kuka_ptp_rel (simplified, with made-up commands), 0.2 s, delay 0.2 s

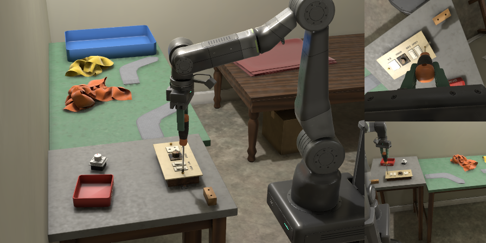R joints 9 16 88 0 76 -163, 453 -126 213, 0 0 -100, 44 90 0, 31. Torso joints 385. Base. Camera 758 1290 960, -19 -87 -45, -98 22 -1

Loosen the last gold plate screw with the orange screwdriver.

PTP_REL {A1 0.15, A2 0.08, A3 -0.21, A4 0.00, A5 0.20, A6 23.15}
GRIP(21.6)
